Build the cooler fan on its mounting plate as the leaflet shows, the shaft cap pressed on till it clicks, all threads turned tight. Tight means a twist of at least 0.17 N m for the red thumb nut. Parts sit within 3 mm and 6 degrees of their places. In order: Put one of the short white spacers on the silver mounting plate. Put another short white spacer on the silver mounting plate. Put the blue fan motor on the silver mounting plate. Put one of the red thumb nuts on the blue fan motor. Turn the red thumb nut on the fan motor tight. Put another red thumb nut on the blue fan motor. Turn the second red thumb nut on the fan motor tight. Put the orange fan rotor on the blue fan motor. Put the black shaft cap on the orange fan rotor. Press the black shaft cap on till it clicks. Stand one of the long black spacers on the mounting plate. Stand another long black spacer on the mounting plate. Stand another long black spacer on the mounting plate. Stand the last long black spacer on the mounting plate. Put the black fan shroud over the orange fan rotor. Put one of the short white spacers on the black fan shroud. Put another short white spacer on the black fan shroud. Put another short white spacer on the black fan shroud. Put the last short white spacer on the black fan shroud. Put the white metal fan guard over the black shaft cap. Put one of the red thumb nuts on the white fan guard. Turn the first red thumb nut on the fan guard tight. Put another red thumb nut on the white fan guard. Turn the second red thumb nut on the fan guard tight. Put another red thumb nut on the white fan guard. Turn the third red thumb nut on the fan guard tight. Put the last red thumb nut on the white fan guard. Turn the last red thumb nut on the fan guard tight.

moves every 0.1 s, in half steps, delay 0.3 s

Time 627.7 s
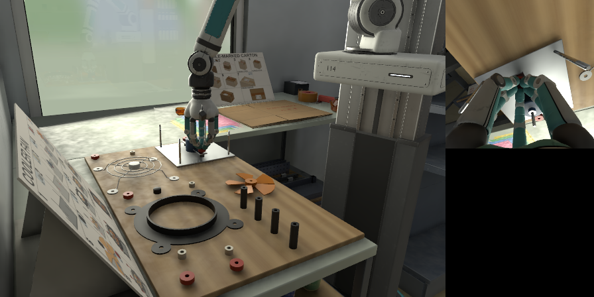C519 R485587519500600500438500578012t500486647i512497645m509512647r492511646l488496646e533434515

R500514498500502500500
Ri513500505
Rl491491505
R502512498t500498500i515499505m500501500r499501500l489490505
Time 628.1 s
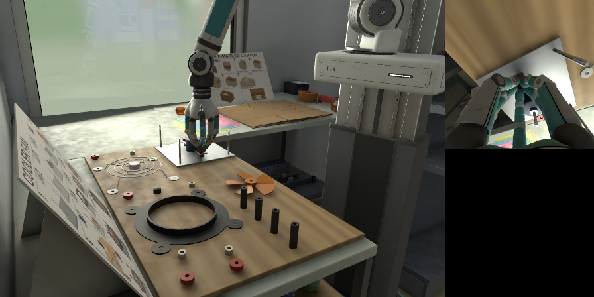C519 R485587519500600500439500579013t500486647i512497646m509512647r492511646l488496646e533434515

R502504498t500495500i519498505m502504500r497504500l485489505
R502498498t500492500i523496505m504506500r495507501l480488505
R500496498500504500500i523494505m504505500l493499500
R502496498502506502500i501496499r497504500l502506497
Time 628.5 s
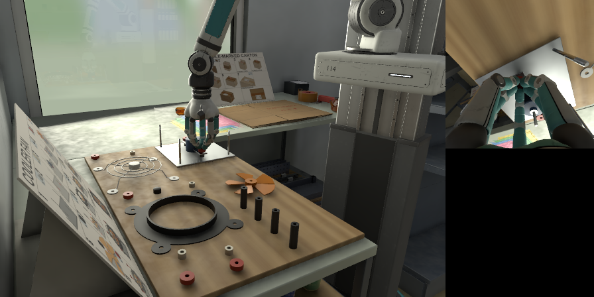C519 R485587519500600500438500579014t500485647i513497646m509512647r491512646l486493647e533434515

R504500499509502506500i491499497l506507497
R504506499517498509500i489500497
R505510497518494511500i493501498l502502499
R503512496518490511500l501501499
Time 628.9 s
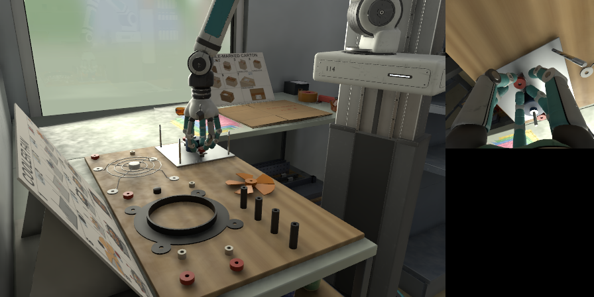C519 R485586518499600501440499580028t500478647i531492650m513518647r487518647l475490649e533434514

R502510498514482504500i498500499
R502508500506476499500
R502502502502482498500
R500500502
